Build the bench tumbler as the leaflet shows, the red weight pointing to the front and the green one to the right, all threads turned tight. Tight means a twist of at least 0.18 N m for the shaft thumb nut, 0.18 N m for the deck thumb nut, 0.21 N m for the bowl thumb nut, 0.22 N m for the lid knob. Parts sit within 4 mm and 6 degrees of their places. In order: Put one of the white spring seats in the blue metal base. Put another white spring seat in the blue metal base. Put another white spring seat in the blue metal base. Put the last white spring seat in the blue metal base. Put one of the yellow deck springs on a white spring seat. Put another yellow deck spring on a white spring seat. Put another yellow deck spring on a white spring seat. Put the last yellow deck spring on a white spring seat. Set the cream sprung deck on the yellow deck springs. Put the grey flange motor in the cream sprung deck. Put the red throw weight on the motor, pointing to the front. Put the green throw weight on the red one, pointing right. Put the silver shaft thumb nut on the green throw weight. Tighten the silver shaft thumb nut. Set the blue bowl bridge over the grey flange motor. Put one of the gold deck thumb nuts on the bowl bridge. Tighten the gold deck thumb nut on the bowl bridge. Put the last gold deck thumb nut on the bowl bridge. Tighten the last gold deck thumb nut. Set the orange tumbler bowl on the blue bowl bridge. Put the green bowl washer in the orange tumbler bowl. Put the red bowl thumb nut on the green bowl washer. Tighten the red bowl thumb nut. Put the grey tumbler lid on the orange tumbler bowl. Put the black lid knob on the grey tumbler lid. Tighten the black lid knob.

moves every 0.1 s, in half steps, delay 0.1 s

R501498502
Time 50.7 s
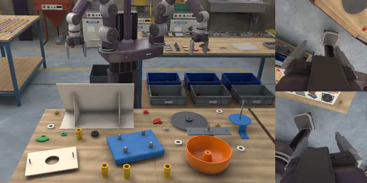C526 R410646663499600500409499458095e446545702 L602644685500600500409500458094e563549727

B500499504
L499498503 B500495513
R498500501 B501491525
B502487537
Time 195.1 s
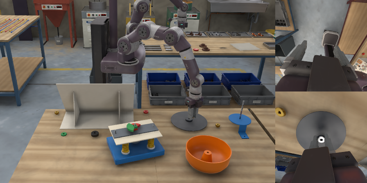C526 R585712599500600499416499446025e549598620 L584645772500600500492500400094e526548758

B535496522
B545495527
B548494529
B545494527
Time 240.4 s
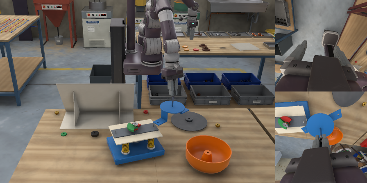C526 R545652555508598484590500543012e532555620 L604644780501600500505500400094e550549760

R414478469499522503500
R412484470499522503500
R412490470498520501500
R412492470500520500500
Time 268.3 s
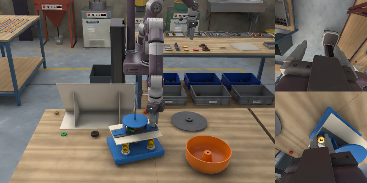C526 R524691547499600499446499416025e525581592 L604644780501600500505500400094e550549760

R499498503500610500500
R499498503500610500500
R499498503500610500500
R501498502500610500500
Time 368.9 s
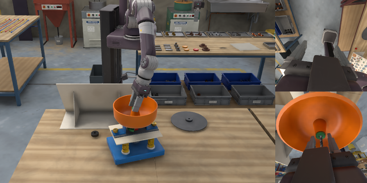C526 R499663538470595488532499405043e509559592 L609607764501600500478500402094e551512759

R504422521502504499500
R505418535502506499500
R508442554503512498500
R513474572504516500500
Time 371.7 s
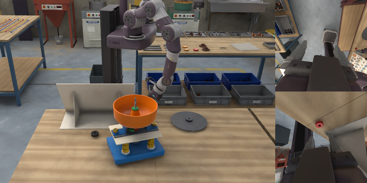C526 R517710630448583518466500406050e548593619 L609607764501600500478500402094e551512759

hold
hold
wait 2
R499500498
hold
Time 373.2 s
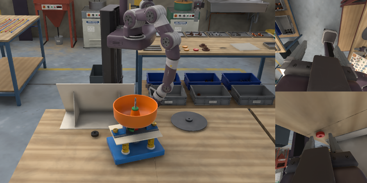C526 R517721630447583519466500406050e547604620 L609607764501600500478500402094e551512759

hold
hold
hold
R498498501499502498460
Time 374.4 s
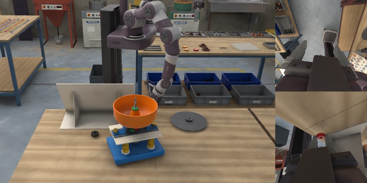C526 R517712625450585517470501405029e546596617 L609608764501600500478500402094e551512759

R486422433502478489500
R487422430502478492500
R486422433500478493500
R488422432498478494500
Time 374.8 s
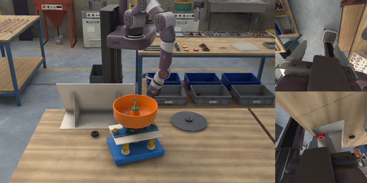C526 R514694611455589511486505401029e538577610 L609607764501600500478500402094e551512759

R487420430498478494500
R485420431500478496500
R485420431498478497500
R486420429496478498500
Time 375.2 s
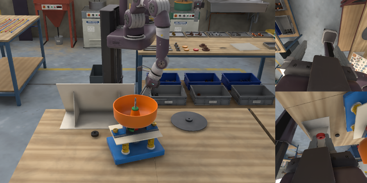C526 R511677596458591503503504400029e529559608 L609607764501600500478500402094e551512759

R486420429496478498500
R487420430496478500500
R486422429496478500500
R481430422495478503500
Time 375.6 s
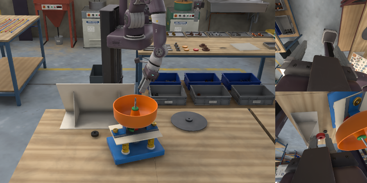C526 R508659580460591493519501402029e522545610 L609607764501600500478500402094e551512759

R479442411494474506500
R479452404493472507500
R480456401492472510500
R478458402491474513500
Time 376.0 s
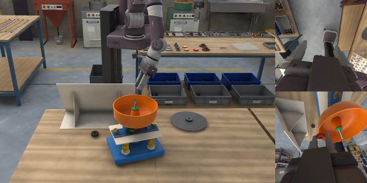C526 R504647560458589482538499408029e517539609 L609607764501600500478500402094e551512759

R479460407491476513500
R481470422491480513500
R486486445495486510500
R491500468495490508500
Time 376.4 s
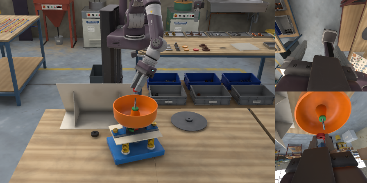C526 R500640541454584471552499415029e515541605 L609607764501600500478500402094e551512759

R495506484
R498506497
R500502500
R498500501
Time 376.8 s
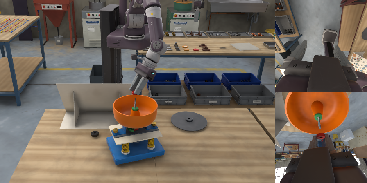C526 R499641538453582468555499417029e515544602 L609607764501600500478500402094e551512759

hold
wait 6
R499498506
hold
hold
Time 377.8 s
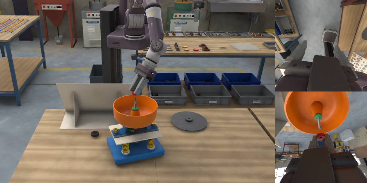C526 R499642538453582468555499417029e515544602 L609607764501600500478500402094e551512759

hold
R500512504501498502500
R502526506
R502526503
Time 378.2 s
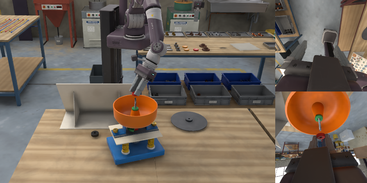C526 R500644538453582468556500417029e515545602 L609607764501600500478500402094e551512759

R500516500
hold
R498500504
hold
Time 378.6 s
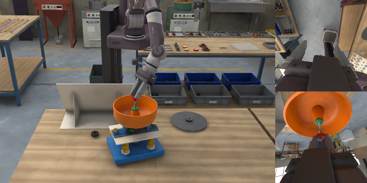C526 R500647538453582468556500417029e516548600 L609607764501600500478500402094e551512759

hold
R499520503
R499542503
R498542501
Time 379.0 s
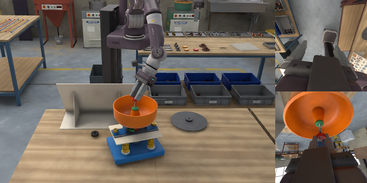C526 R500651538453582468556500417029e516550600 L609607764501600500478500402094e551512759

R498532501
R498522504
R499514506
R498506504
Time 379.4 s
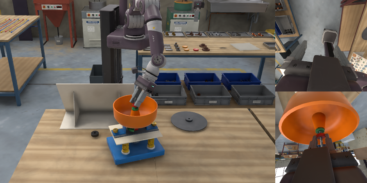C526 R500658538453582468556500417029e517556597 L609607764501600500478500402094e551512759

hold
hold
hold
R498500504500500500510
R498500504500500500507
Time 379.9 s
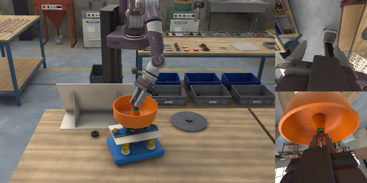C526 R500658538453582468556500417029e517556597 L609607764501600500478500402094e551512759

hold
hold
R501496502508484490500
R501498502522458474500
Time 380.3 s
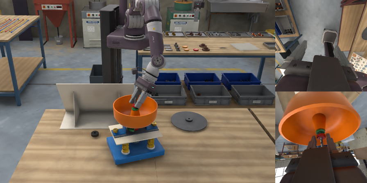C526 R500659538453582468556500417036e517557597 L609607764501600500478500402094e551512759

R500498504529444467500
R500498504531446471500
R500498504531452478500
R502502503529454482500
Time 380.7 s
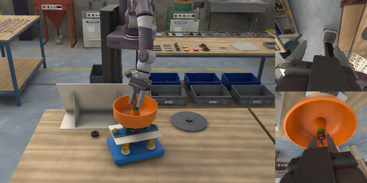C526 R501659538480595474582501442036e507550595 L609607764501600500478500402094e551512759

R504504507530456483500
R504502507527462487500
R503502505522470491500
R499500503515480493464
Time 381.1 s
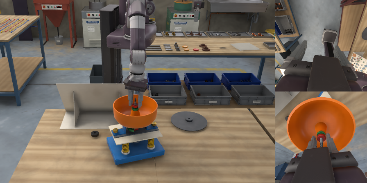C526 R501660539497600493596501471036e501552591 L609607764501600500478500402094e551512759

R498500504505490497500
hold
R499498503
R499498503500500500500
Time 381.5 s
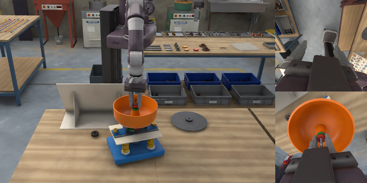C526 R501660539500600499598500481029e500555590 L609607764501600500478500402094e551512759

hold
hold
R499498503500550500500
R499498503500600500500
R499498503500614500500
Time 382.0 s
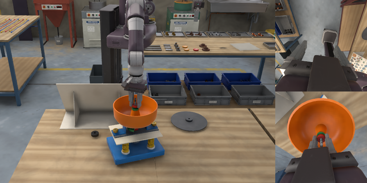C526 R501660539500600499589500455029e500555590 L609607764501600500478500402094e551512759

R498498504500614500500
R498498504500616500500
R498498504500616500500
R498498504500616500500
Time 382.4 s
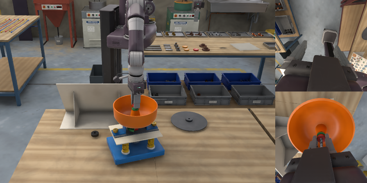C526 R501660539499600499522499402029e500555590 L609607764501600500478500402094e551512759

R498498504500618500500
R498498504500616500500
R498498504500616500500
R498498504500616500500
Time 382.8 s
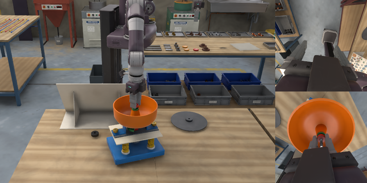C526 R501660539499600499437499422029e500555590 L609607764501600500478500402094e551512759

R498498504500616500500
R498498504500616500500
R498498504500616500500
R498498504501616502500
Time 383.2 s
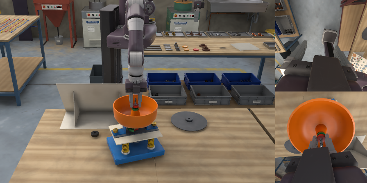C526 R501660539500600500400500500029e500556590 L609607764501600500478500402094e551512759

R498498504501618502500
R498498504500616500500
R498498504500616500500
R499498503500616500500
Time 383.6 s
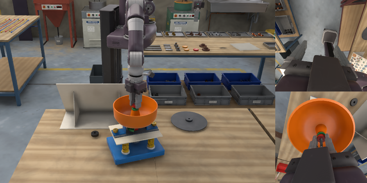C526 R501660539500600500438500578029e500556590 L609607764501600500478500402094e551512759

R499498503500616500500
R499498503500616500500
R499500503501616502500
R499500503501616502500
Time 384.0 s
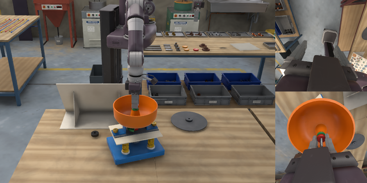C526 R501660539500600499523500597029e500556590 L609607764501600500478500402094e551512759

R499500503500616500500
R499498503500616500500
R499498503500608500510
R499498503500566500508
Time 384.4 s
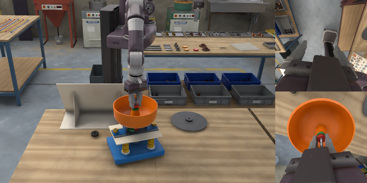C526 R501660539500600499590501544029e500556590 L609607764501600500478500402094e551512759

R499498503500522500500
hold
R499498503500500500500
hold
hold
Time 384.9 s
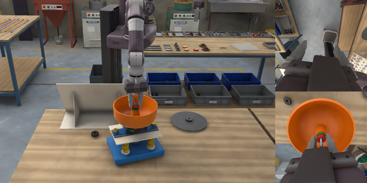C526 R501661539500600500597500525037e500556590 L609607764501600500478500402094e551512759

hold
R497496502500450500500
R497496502500400500500
R499498503499386498500
R499498503499384498500
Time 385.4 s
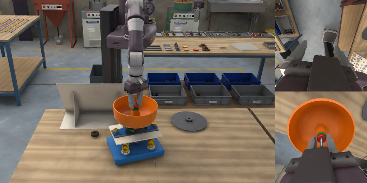C526 R501661539499600500573501568037e500556590 L609607764501600500478500402094e551512759

R499498503500384500500
R499498503500382500500
R499498503500382500500
R497498502500384500500
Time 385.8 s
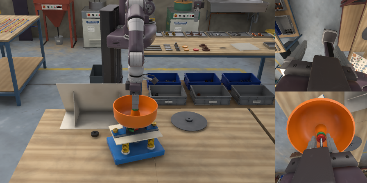C526 R501661539499600500492500600037e500556590 L609607764501600500478500402094e551512759

R498498504500384500500e498496494 Le500500500
R499498503500384500500
R499498503502384499500
R499498503502384499500
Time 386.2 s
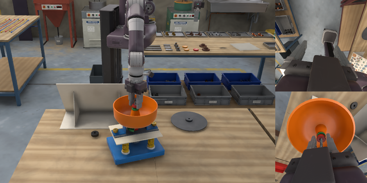C526 R501661539499600500418499557037e501555590 L609607764501600500478500402094e551512759

R498498504500384500500
R499496503499384498500
R499496503500384500500
R498498501500384500500
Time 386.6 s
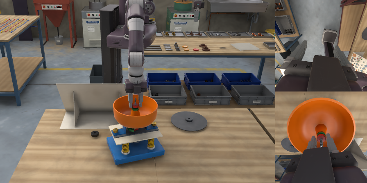C526 R501661539499600500404499471037e500556590 L609607764501600500478500402094e551512759

R498498501500384500500
R498498504500384500500
R499498503500382500500
R499496503500384500500
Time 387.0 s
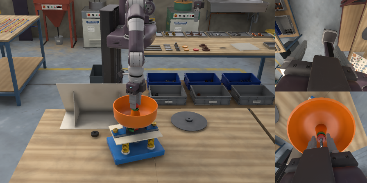C526 R501661539499600500463499407037e501556590 L609607764501600500478500402094e551512759

R499496503499384498500
R498498504499384498500
R498498504500384500500
R499498503500384500500
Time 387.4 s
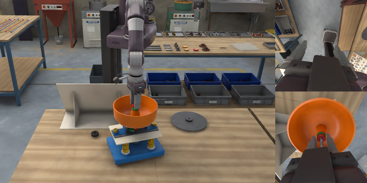C526 R501661539500600499550500413037e500555590 L609607764501600500478500402094e551512759

R499498503500384500500
R498498501500392500464
R498498501499434498500
R499498503499478498500
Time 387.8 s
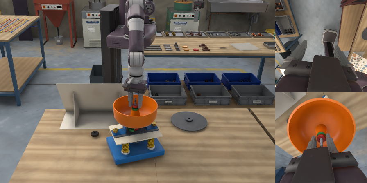C526 R501661539499600500597501477029e500556590 L609607764501600500478500402094e551512759

hold
hold
hold
R498498504500550500500
R498498504500600500500
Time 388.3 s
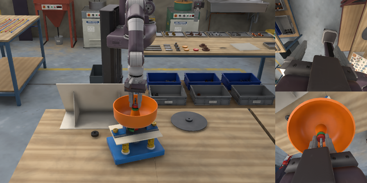C526 R501661539500600499598500481029e500556590 L609607764501600500478500402094e551512759

R498498504500616500500
R498498504500616500500
R499498503500616500500
R499498503500616500500
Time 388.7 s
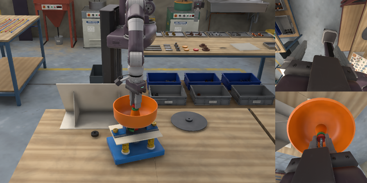C526 R501661539500600499552500415029e500556590 L609607764501600500478500402094e551512759

R498498504500616500500
R498498504501616502500
R498498504501616502500
R498498504500616500500
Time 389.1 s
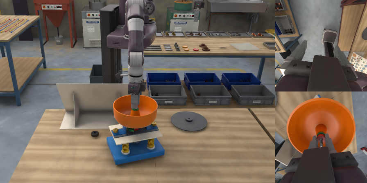C526 R501661539499600500466499406029e500556590 L609607764501600500478500402094e551512759

R498498504500616500500
R499498503500616500500
R499498503500616500500
R498498504500616500500
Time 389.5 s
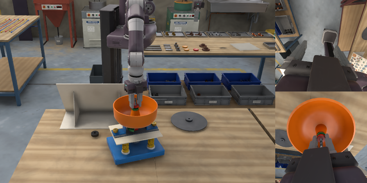C526 R501661539499600500405499468029e500556590 L609607764501600500478500402094e551512759

R498498504500616500500
R498498504501616502500
R498498504501616502500
R498498504500616500500
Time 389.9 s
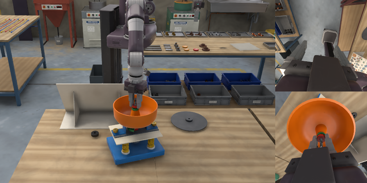C526 R501661539500600500415500553029e500556590 L609607764501600500478500402094e551512759

R498498504500616500500
R498498504501616502500
R498498504500616500500e500498493 Le500502500
R498498504500616500500
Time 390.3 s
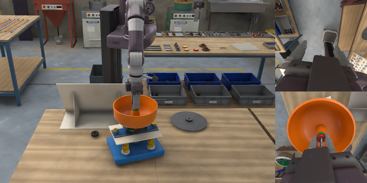C526 R501661539500600499489501599029e500556590 L609607764501600500478500402094e551512759

R498498504502616499500
R498498504500618500500
R498498504500616500500
R498498504500608500510
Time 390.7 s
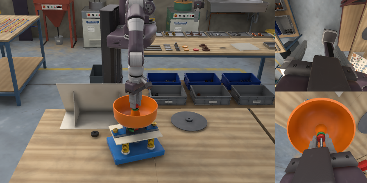C526 R501661539500600499571501570029e500555590 L609607764501600500478500402094e551512759

R498498504500566500508
R498496501500522500500
hold
hold
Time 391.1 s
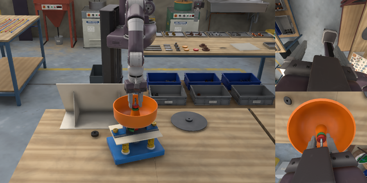C526 R501661539499600499597501526037e500556590 L609607764501600500478500402094e551512759

R499498503
hold
R499498503
hold
R499498503500492500500
R499498503500452500500
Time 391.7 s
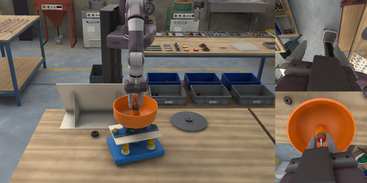C526 R501661539499600499596501527037e500556590 L609607764501600500478500402094e551512759

R499498503500406500500
R499496503499388498500
R498496504499384498500
R498498504500384500500
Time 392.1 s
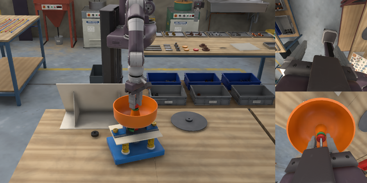C526 R501661539500600499557501582037e500556590 L609607764501600500478500402094e551512759

R499498503500384500500
R499498503500384500500
R498498501500382500500
R498498501500384500500
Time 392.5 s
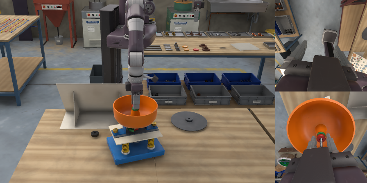C526 R501661539499600499471501596037e500556590 L609607764501600500478500402094e551512759

R498498504500384500500
R498498504500384500500
R499498503500384500500
R499498503500384500500
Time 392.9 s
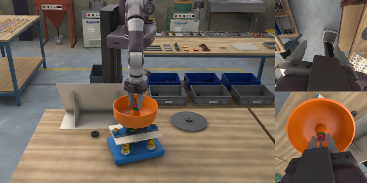C526 R501661539499600499407500537037e500556590 L609607764501600500478500402094e551512759

R499498503500382500500
R499498503500384500500
R499498503500384500500
R498496501500384500500
